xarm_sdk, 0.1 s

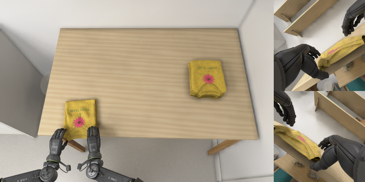R 534 -70 826, 68 21 -70, 70 9 71, 58, tips 13 4 104, 17 74 105, 3 75 105, -10 75 102, -24 77 91. L 517 66 827, 71 -8 -70, -70 -4 -71, 58, tips 12 -4 105, 18 -75 105, 3 -75 105, -11 -75 102, -24 -76 91. Base. Camera 292 -361 1952, 40 6 -91, 6 -100 -4
right.set_servo_cartesian([534.1, -69.9, 826.2, 134.8, -4.8, 102.1])
right.set_gripper_position(608)
right.move_thumb(12.8, 4.2, 104.0)
right.move_index(17.5, 74.2, 105.0)
right.move_middle(3.2, 74.7, 105.1)
right.move_ring(-10.5, 74.9, 102.4)
right.move_little(-23.7, 76.7, 91.2)
left.set_servo_cartesian([517.3, 65.6, 826.5, -134.6, -5.0, -91.8])
left.set_gripper_position(615)
left.move_thumb(12.2, -3.8, 104.5)
left.move_index(17.6, -74.6, 105.4)
left.move_middle(3.2, -74.8, 105.4)
left.move_ring(-10.5, -74.9, 102.1)
left.move_little(-23.5, -76.1, 91.4)
base.move(0.0, 0.0, 0.0)

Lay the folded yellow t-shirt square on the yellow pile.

right.set_servo_cartesian([537.4, -71.3, 827.8, 138.2, -5.2, 101.8])
right.set_gripper_position(610)
right.move_thumb(12.8, 4.0, 104.0)
right.move_index(17.5, 74.4, 105.2)
right.move_middle(3.5, 74.2, 105.6)
right.move_ring(-10.6, 74.7, 102.3)
right.move_little(-23.6, 76.9, 91.3)
left.set_servo_cartesian([517.2, 65.0, 827.4, -138.2, -5.3, -91.5])
left.set_gripper_position(613)
left.move_thumb(12.1, -3.9, 104.5)
left.move_index(17.7, -74.8, 105.6)
left.move_middle(3.0, -74.7, 105.2)
left.move_little(-23.3, -75.9, 91.9)
base.move(-0.1, 0.0, 0.0)
